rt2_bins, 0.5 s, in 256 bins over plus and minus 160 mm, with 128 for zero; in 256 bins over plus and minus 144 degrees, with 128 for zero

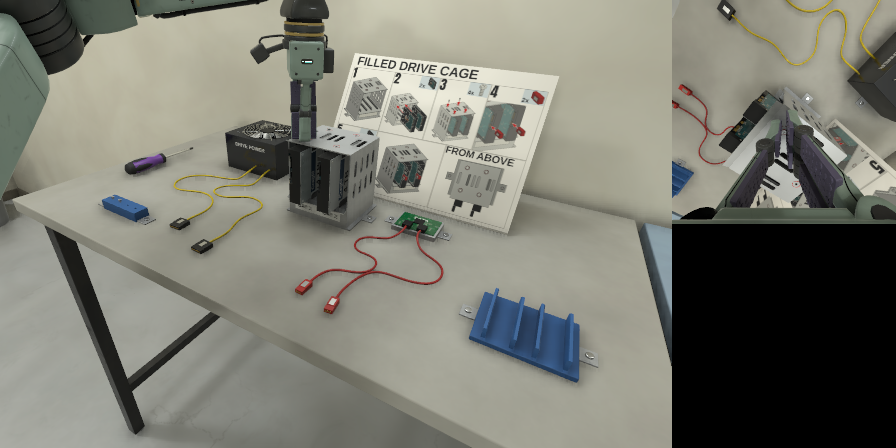R 792 -21 164, 0 0 -100, 83 55 0, 5. Base. Camera 202 -330 368, 80 32 -51, 40 -92 4

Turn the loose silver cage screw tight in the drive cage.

0 128 128 128 128 128 128 229 128 128 128
